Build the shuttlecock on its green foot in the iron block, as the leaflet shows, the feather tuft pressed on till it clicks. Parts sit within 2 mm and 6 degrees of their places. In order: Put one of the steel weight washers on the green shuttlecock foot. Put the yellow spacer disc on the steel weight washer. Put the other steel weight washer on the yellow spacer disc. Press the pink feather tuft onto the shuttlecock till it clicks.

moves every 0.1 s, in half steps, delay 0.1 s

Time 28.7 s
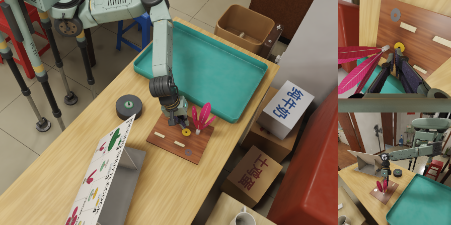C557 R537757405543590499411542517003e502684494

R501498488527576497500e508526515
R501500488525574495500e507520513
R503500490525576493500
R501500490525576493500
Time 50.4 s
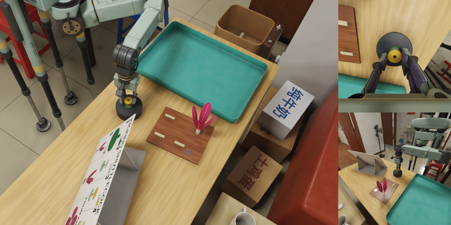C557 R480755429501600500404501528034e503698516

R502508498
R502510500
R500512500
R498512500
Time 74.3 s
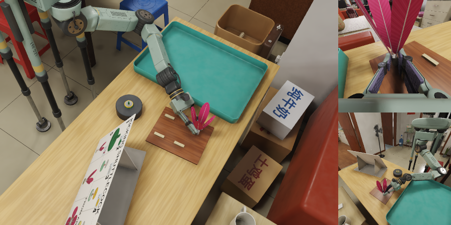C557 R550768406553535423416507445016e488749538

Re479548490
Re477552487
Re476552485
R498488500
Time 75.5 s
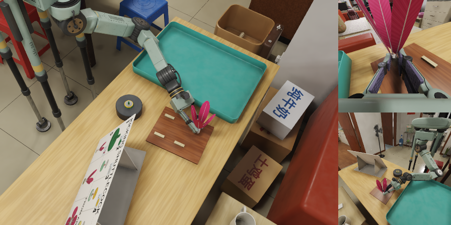C557 R551766406554534423417509445016e483759536

Re507480507
hold
hold
hold
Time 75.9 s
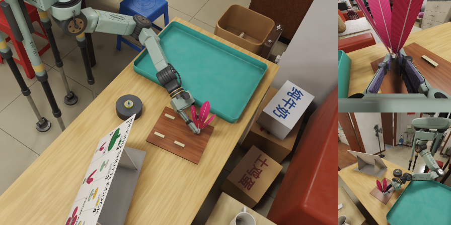C557 R551766406554534423417508445016e485756537

hold
hold
R500500500e504490502
Re515466510
Re523446513
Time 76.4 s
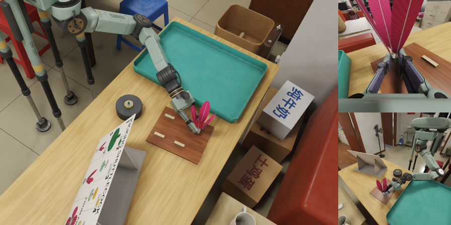C557 R551766406554534423417508445016e485755537

R500500500e525438511
Re523438509
Re522440504
Re516454502
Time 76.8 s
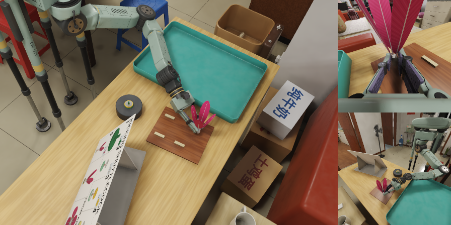C557 R551766406554534423417509445016e490744539

hold
hold
R500500500
R500490500
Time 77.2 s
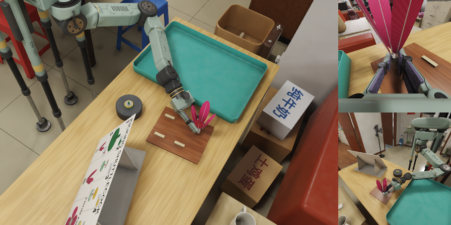C557 R551766406554534423417509445016e492738540

R500478500502500500500e504486502
R496466502508502505500e510462503
R490462503513506510500e520416498
R485462504521508512500e525366497
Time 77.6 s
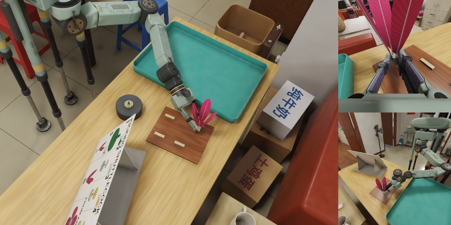C557 R550761406552538424416508446016e493734540

R483466504524510515500e522334482
R483468504524510517500
R485470504523508515500
R485476504517506510500e493398473
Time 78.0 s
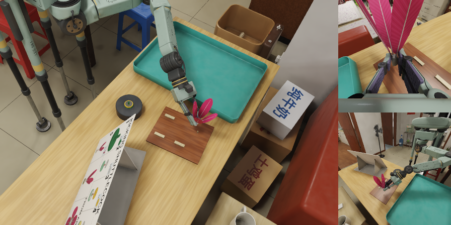C557 R547754407543555428412508453016e496704537

R490478503511506507500e492440483
R494488501e495472493
hold
hold
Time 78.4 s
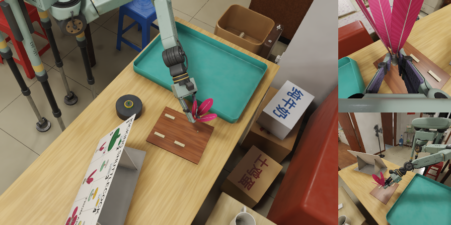C557 R545750408538561431410507457016e495689533

hold
hold
hold
R483498506502502500500
R466498514502506500500
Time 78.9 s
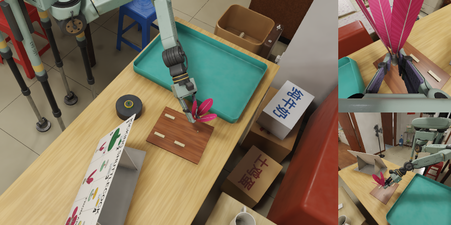C557 R545750408538561431410507457016e495689533

R445496522504510500500
R433496527504516500500e477502542
R420494527504522500500e473500545
R416496531504526500500e467490545
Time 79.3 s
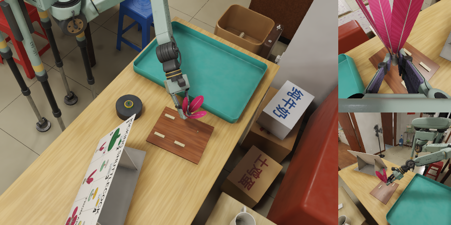C557 R535749412534563430407508463016e491687539

R416494529502530500500e465486542
R418496529500530502500e469510547
R424496528496530504500e472542555
R427498526490530503500e473576557
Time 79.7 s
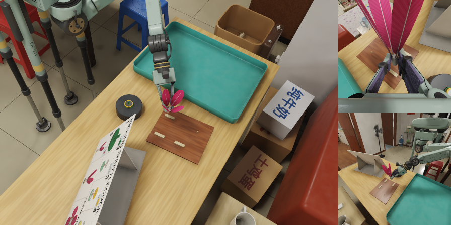C557 R518748418520564426402509482016e484686549

R431498524485530504500e471598561
R431496524483530504500
R431496522479528504500
R431498522477526503500
